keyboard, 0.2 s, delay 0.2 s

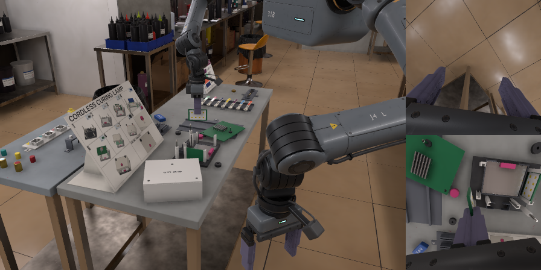R -21 535 1322, 0 100 0, -2 0 -100, 4. L 137 527 516, 0 100 0, -91 0 -41, 94. Base. Camera 693, 0 44 90, 100 0 0

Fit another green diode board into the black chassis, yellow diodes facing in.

R> d4 f20 s4 e4 x4
